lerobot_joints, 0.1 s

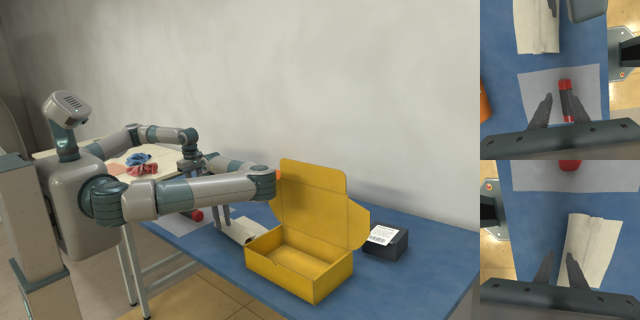R joints 86 31 -91 115 -94 94 2, 518 -128 61, -2 -10 -99, 99 -14 0, 31. L joints 94 29 -89 109 93 -91 -10, 555 94 129, 0 0 -100, -100 -1 0, 39. Torso joints 621. Base. Camera -249 -1208 751, 61 73 -31, 74 -66 -11
{"right_j1.pos": 86.4, "right_j2.pos": 31.2, "right_j3.pos": -91.3, "right_j4.pos": 115.4, "right_j5.pos": -94.0, "right_j6.pos": 94.3, "right_j7.pos": 2.4, "right_grip.pos": 25, "left_j1.pos": 93.5, "left_j2.pos": 29.2, "left_j3.pos": -89.4, "left_j4.pos": 109.0, "left_j5.pos": 93.4, "left_j6.pos": -91.0, "left_j7.pos": -9.5, "left_grip.pos": 31, "t1.pos": 621.4, "forward.pos": 0.0, "left.pos": 0.0, "turn_left.pos": 0.0}

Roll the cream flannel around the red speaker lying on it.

{"right_j1.pos": 86.5, "right_j2.pos": 31.1, "right_j3.pos": -91.2, "right_j4.pos": 113.9, "right_j5.pos": -93.9, "right_j6.pos": 94.2, "right_j7.pos": 0.9, "right_grip.pos": 25, "left_j1.pos": 93.5, "left_j2.pos": 29.2, "left_j3.pos": -89.4, "left_j4.pos": 108.9, "left_j5.pos": 93.4, "left_j6.pos": -91.0, "left_j7.pos": -9.7, "left_grip.pos": 31, "t1.pos": 621.3, "forward.pos": 0.0, "left.pos": 0.0, "turn_left.pos": 0.0}
